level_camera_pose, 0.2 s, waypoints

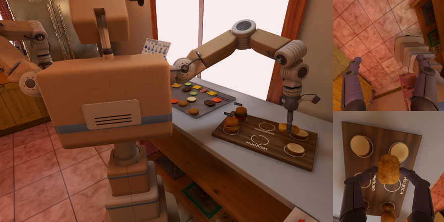R 485 464 652, 14 99 -9, -52 0 -85, 49, tips 0 -33 146, 0 33 146. L -631 362 968, 0 100 0, 99 0 13, 126, tips 0 75 146, 0 -74 147. Base. Camera 572, -3 49 87, 100 5 0
R621616413514599491448500415049t500500500i500500500 L342591492500600500599500513126t500500500i500500500 B500500500

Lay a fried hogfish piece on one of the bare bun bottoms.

R625621403513599490441500419034t500505499i500494499 L342590492500600500599500513126
